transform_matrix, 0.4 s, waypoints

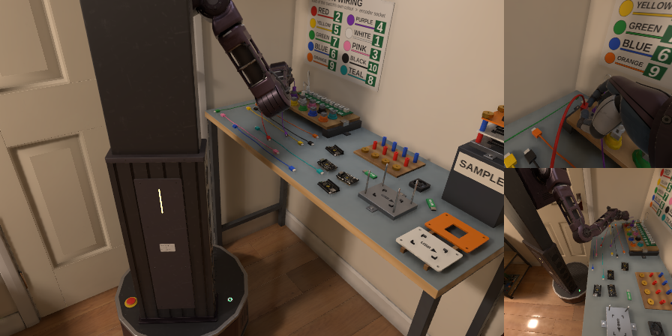R 431 -389 912, 54 22 -81, 70 -66 28, 3, tips 16 29 90, 15 50 92, 6 38 52, -9 36 47, -18 36 43. Base. Camera -1053 -221 1446, 85 -4 -53, -4 -100 1
matrix: 0.472 0.700 0.536 0.431 0.721 -0.657 0.222 -0.389 0.507 0.281 -0.815 0.912; gripper: 0.003; thumb: 0.016 0.029 0.090; index: 0.015 0.050 0.092; middle: 0.006 0.038 0.052; ring: -0.009 0.036 0.047; little: -0.018 0.036 0.043
base: 0.000 0.000 0.000

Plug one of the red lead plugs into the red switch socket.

matrix: 0.670 0.490 0.557 0.432 0.418 -0.870 0.262 -0.428 0.613 0.058 -0.788 0.901; gripper: 0.000; thumb: 0.017 0.046 0.079; index: 0.019 0.033 0.080; middle: 0.006 0.037 0.053; little: -0.018 0.035 0.043
